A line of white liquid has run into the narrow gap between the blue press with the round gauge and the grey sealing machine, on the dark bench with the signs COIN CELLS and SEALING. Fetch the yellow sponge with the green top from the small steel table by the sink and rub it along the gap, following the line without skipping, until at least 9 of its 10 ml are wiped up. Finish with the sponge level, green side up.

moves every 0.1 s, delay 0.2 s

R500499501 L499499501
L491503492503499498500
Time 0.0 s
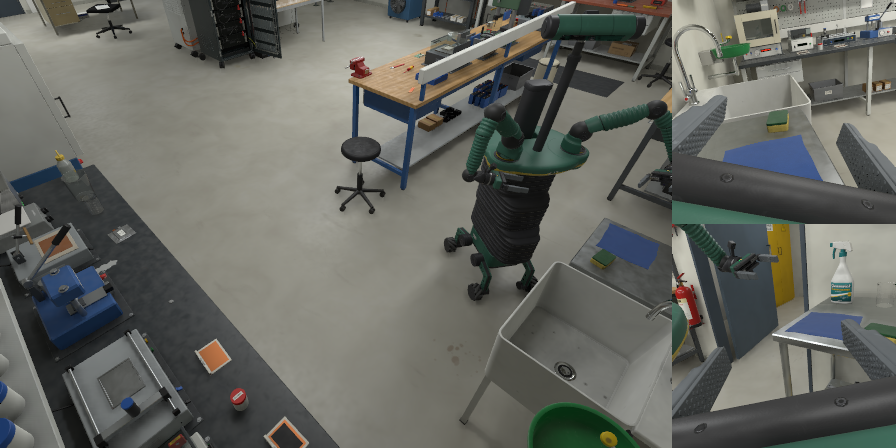C543 R729784619598509481482486403110e680705653 L875780604420507440446537576110e890718682

L477510478508498495500
L466515468511498493500
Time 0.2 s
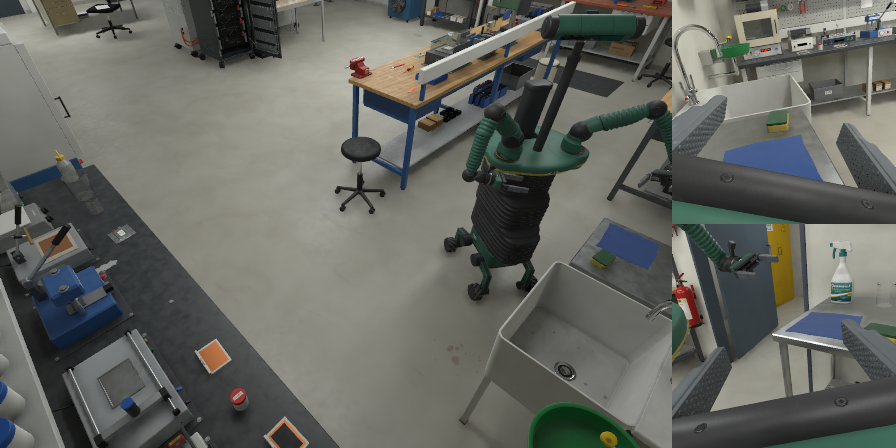C543 R729784619598509481482487403110e680705653 L875780603420508440446536576110e890718682

R498499500 L463517465512498492500
L463517466512498491500
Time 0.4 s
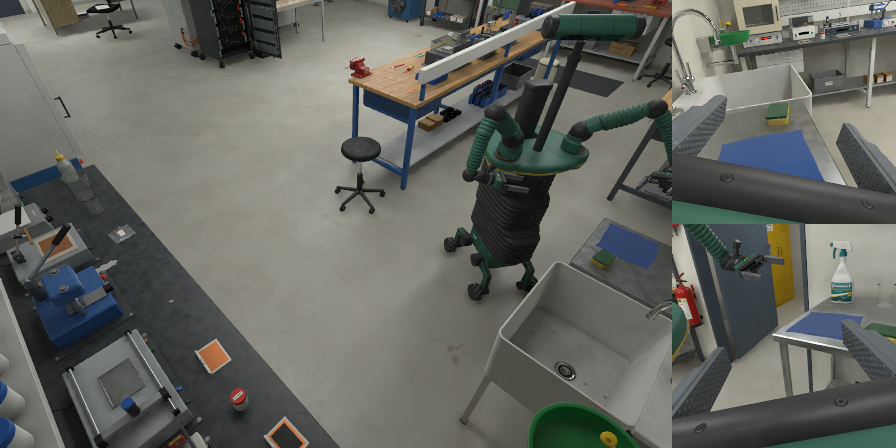C543 R729784619598509481482486403110e680705653 L870783598422515440447533578110e888716679

L464516466512497491500
L465516467512497492500
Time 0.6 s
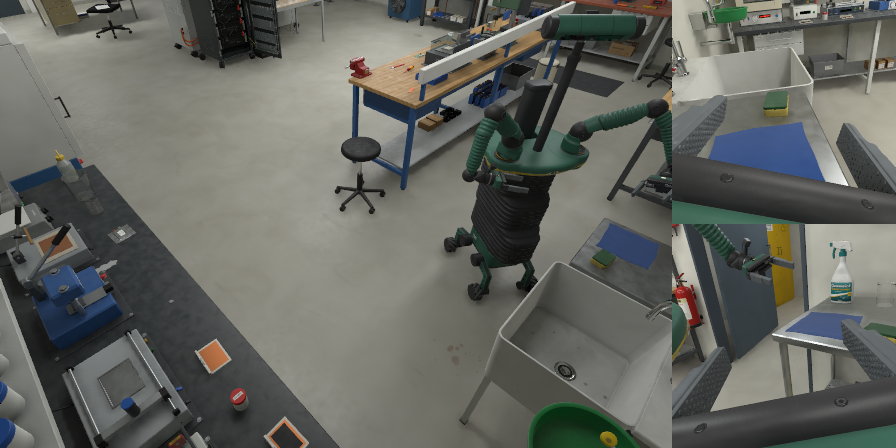C543 R729784619598509481482487403110e680705653 L862787590423524440447530580110e884713675

L465516467513497492500
L465517466513497491500
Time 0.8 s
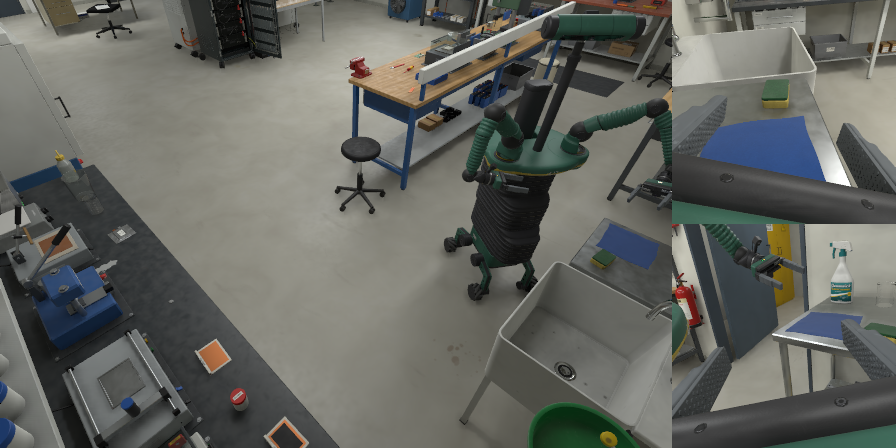C543 R729784619598509481482487403110e680705653 L854790583426534442448526581110e879710670

L465516466512497491500
L466516466512497491500
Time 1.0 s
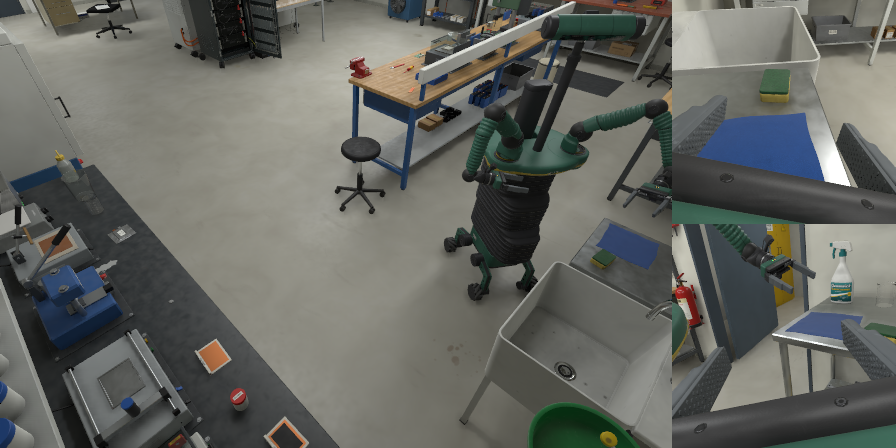C543 R729784619598509481482487403110e680705653 L847794576429543444448521583110e875709665

L466516467512497491500
L466516467512497491500
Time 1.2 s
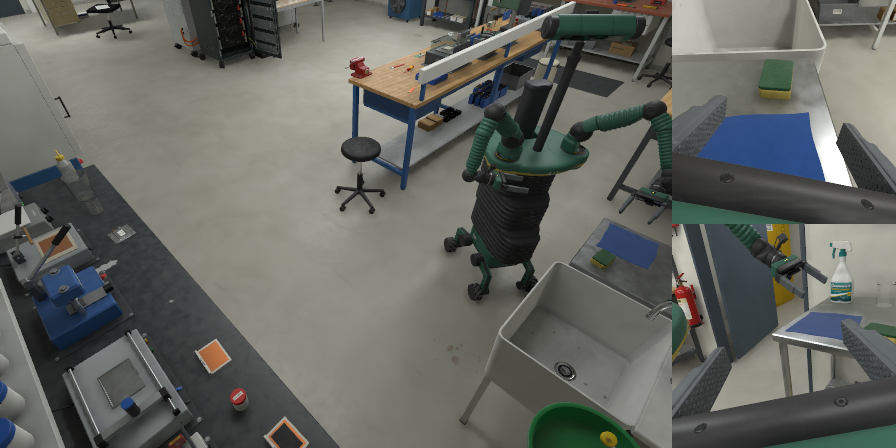C543 R729784619598509481482487403110e680705653 L840798569433552447448517583110e869708659

L466516467512496492500
L466516466512496492500
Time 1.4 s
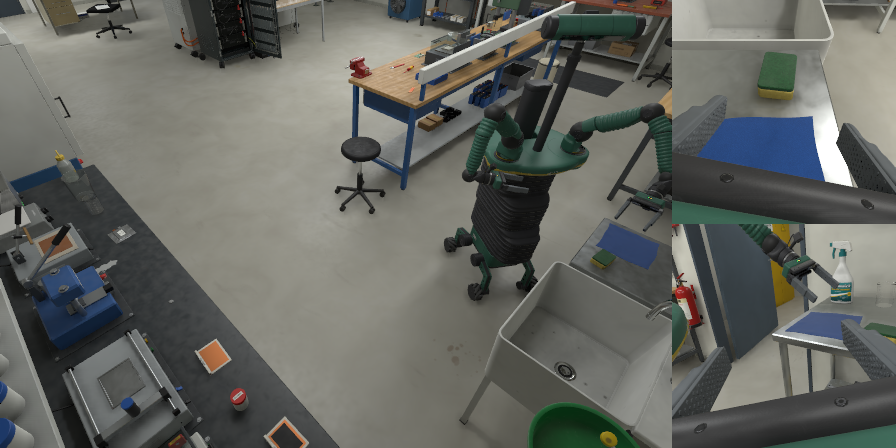C543 R729784619598509481482487403110e680705653 L831803560438562452447512584110e860709650

L466516467512497491500
L465516467511497491500
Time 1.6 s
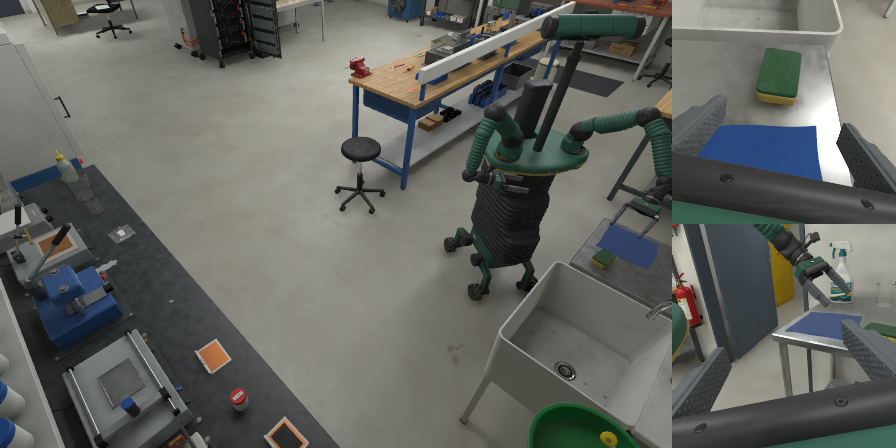C543 R729784619598509481482487403110e680705653 L825805555441567455446508584110e856710647

L466516467511497491500
L475511476509498493500
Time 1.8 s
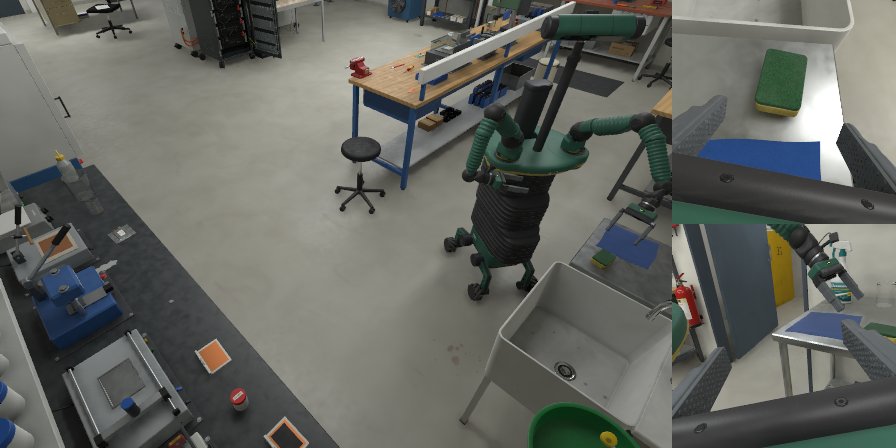C543 R729784619598509481482487403110e680705653 L818809548446575461445504583110e848713640

L488504489
hold
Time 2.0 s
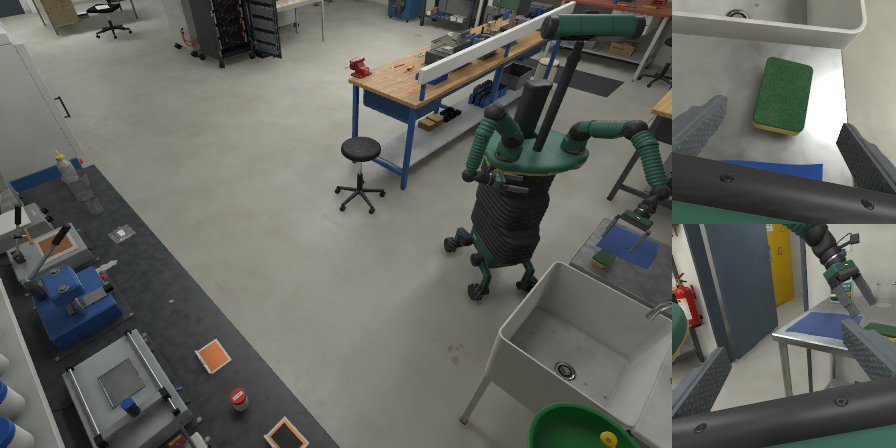C543 R729784619598509481482487403110e680705653 L811813541451580467444500583110e839719634

L503498502499499500500
L502498501
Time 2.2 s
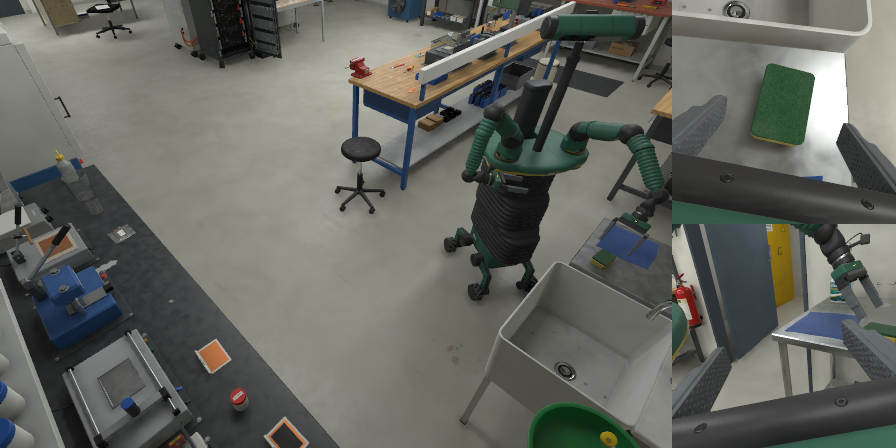C543 R728785619598509481482487403110e680705653 L809813539453582468443499582110e834723631

L499502499500500500488
L491515495500501500500
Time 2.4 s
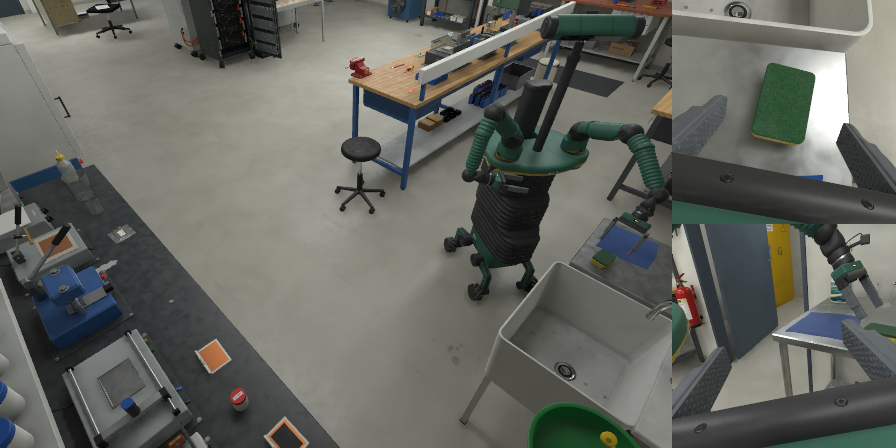C543 R729784619598509481482487403110e681705653 L809813539453582467443500582110e835722631

L486526491499501500483
L485526491
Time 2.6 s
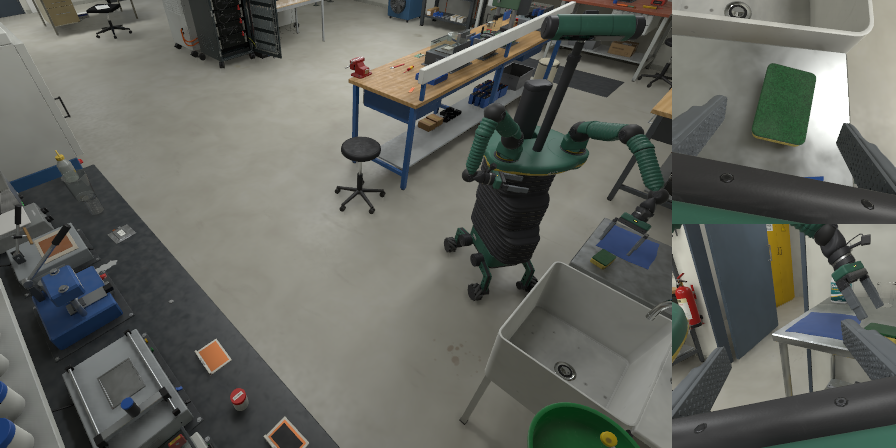C543 R729784619598509481482487403110e681705653 L809814539453582468443500582103e834723631

L488521493499500500495
L489518494
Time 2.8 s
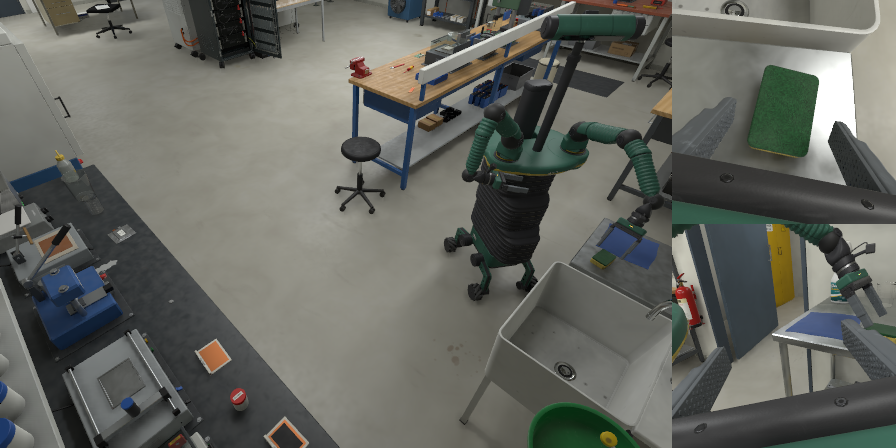C543 R729784619598509481482487403110e680705653 L805821537453582468444500583093e833728629

L491515495
L495508497
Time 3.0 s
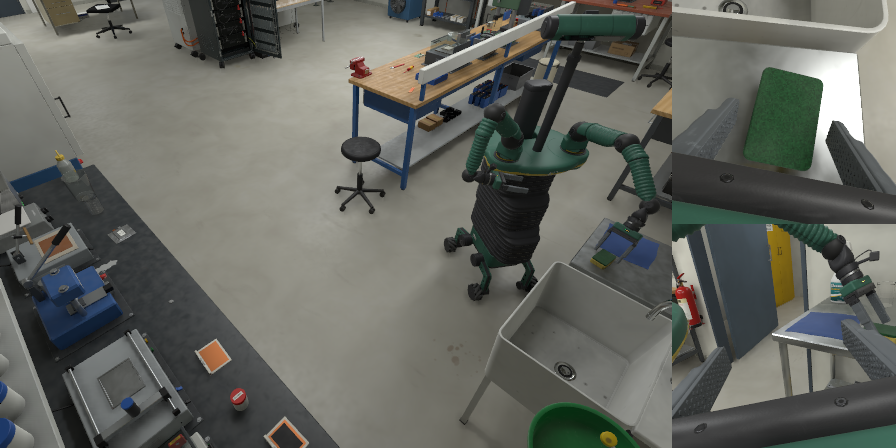C543 R729784619598509481482487403110e680705653 L803825535453582468444500583088e832732627

hold
hold
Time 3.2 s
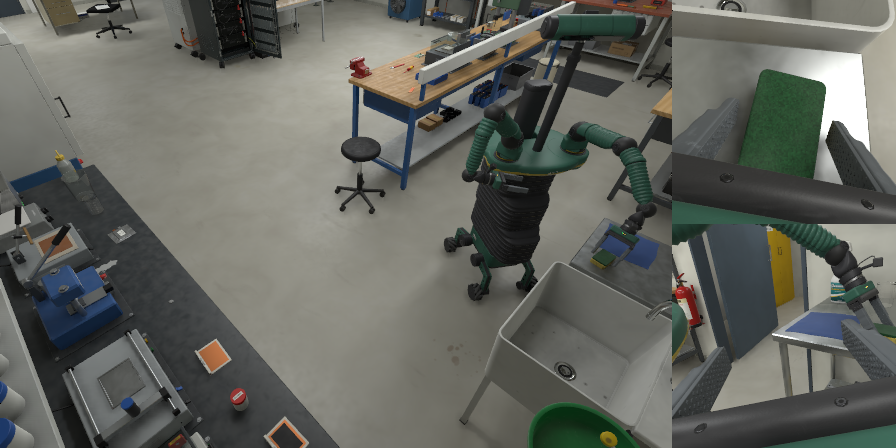C543 R729784619598509481482487403110e681705653 L801828534453582468444500583088e831736626

L501498501500500500460
L501499501500500500460
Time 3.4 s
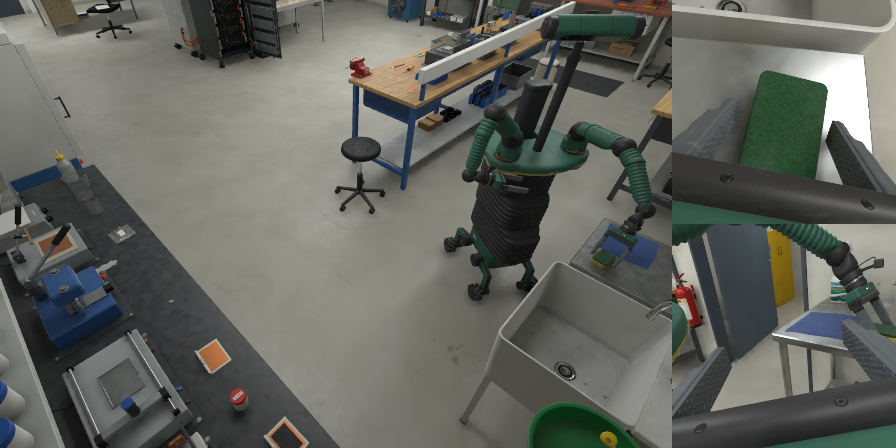C543 R729784619598509481482487403110e681705653 L800829533453582468444500583088e830737625

L501499501500500500461
hold
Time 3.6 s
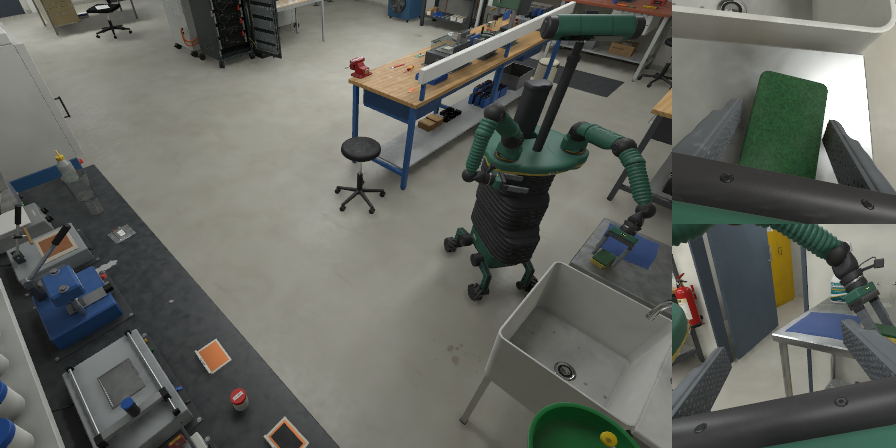C543 R729784619598509481482487403110e681705653 L800829533453582468444500583067e830737625

hold
hold
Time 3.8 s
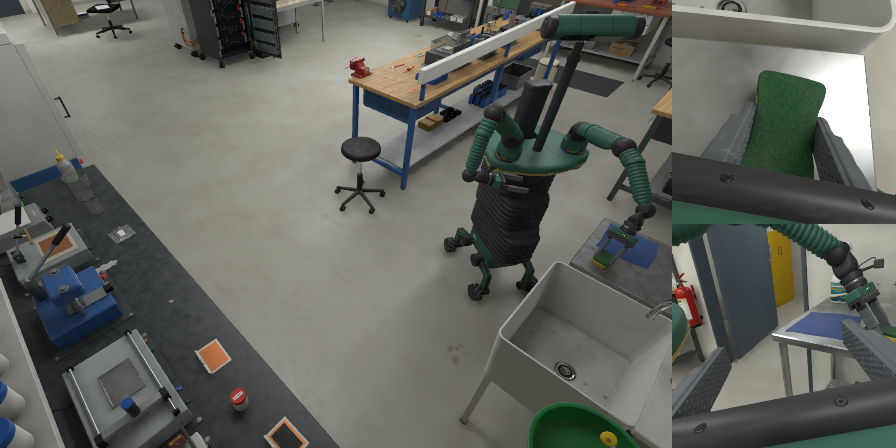C543 R729784619598509481482487403110e681705653 L800829533453582468444500583048e830737625

hold
L501499502500500500497
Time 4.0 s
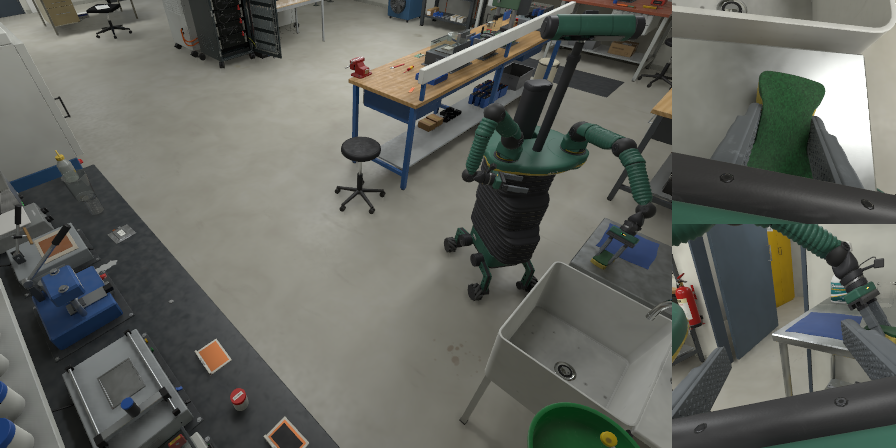C543 R729784619598509481482487403110e681705653 L800829533453582468444500583045e830737625

hold
hold
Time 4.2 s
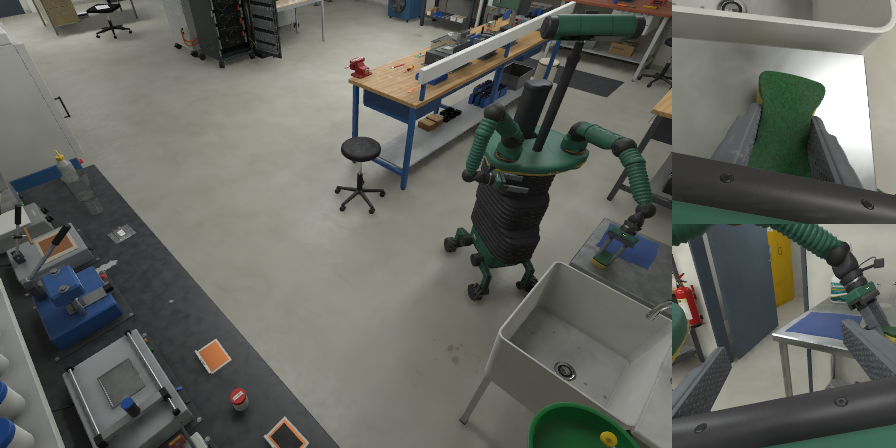C543 R729784619598509481482487403110e681705653 L801829533453582468444500583044e830737625

L500496502
L501482508
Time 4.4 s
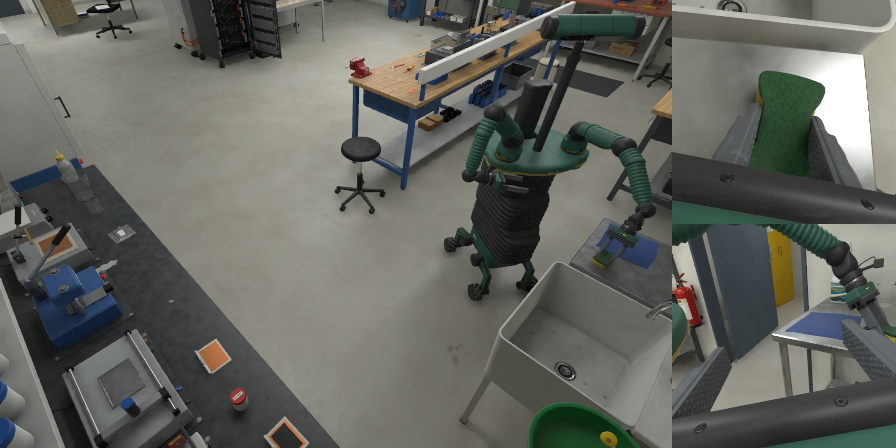C543 R729784619598509481482487403110e681705653 L801829533453582467444500583044e830737625

L502466514
L499457520
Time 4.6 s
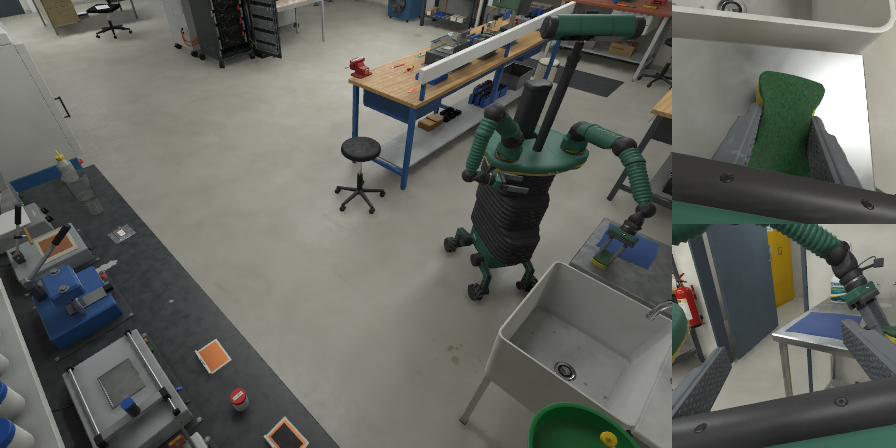C543 R729784619598509481482487403110e681705653 L800828534453582468444500583044e830736626

L495458524499499501500
L490464524497493504500
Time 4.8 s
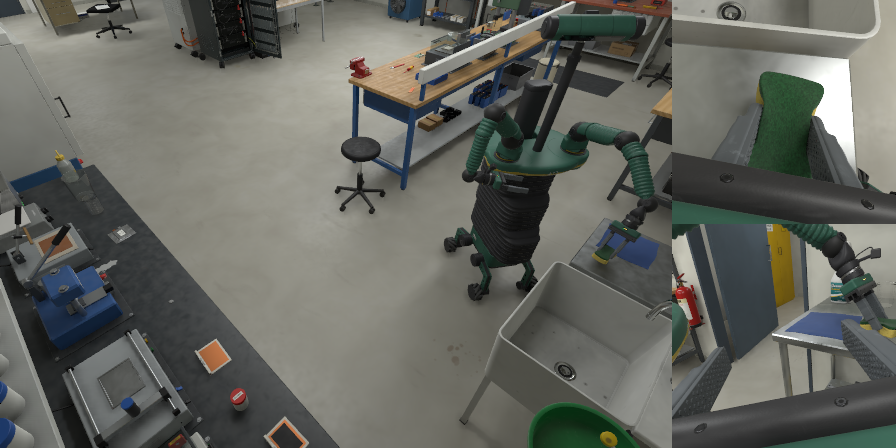C543 R729784619598509481482487403110e681705653 L801820537453582467444501583044e831729628

L486471524495487506500
L482474527494484507500
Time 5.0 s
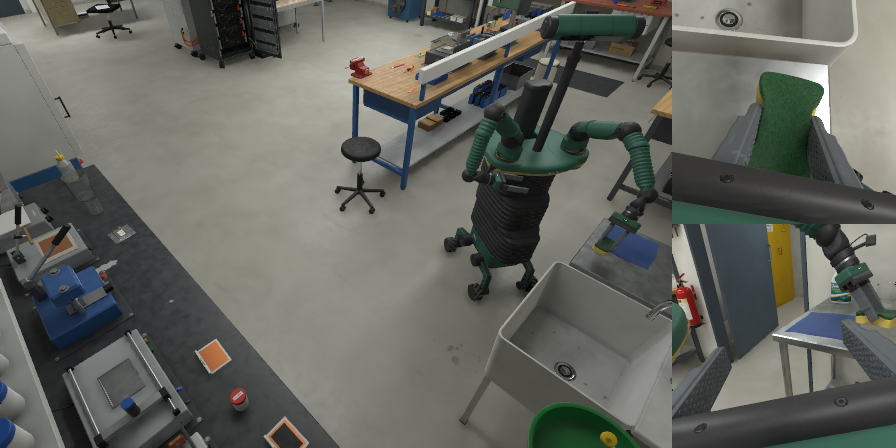C543 R729784619598509481482487403110e680705653 L799812542453581465442501582044e831720632

L481475529494484507500
L484477528496486505500
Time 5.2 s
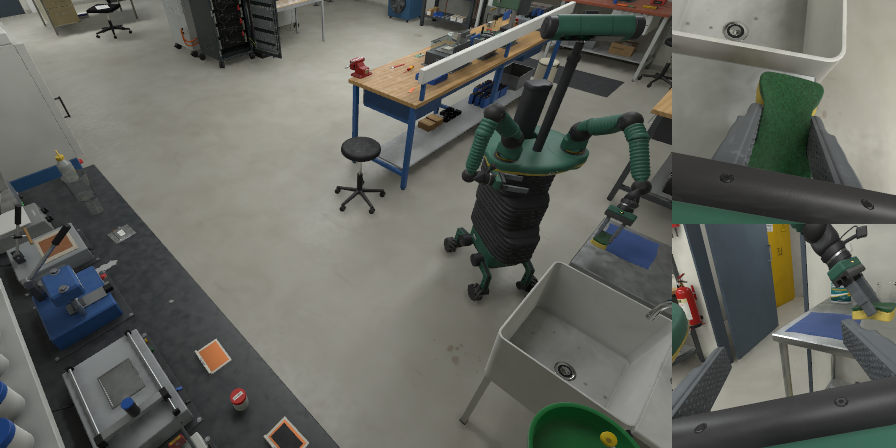C543 R729784619598509481482487403110e680705653 L796807547453577457433501575044e832711638

L488480525498489503500
L489481523499490503500e514486520
